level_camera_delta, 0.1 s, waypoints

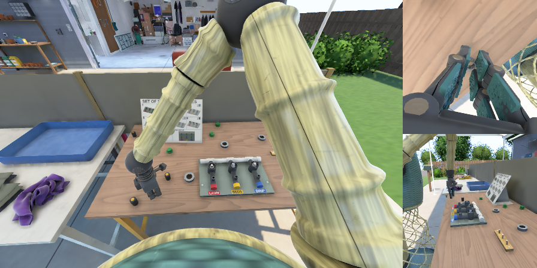R -212 598 286, 0 100 0, 50 0 -87, 12. Base. Head 0 41. Camera 665, 0 65 76, 100 0 0

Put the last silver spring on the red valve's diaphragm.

R542488522500500500498 B500500500
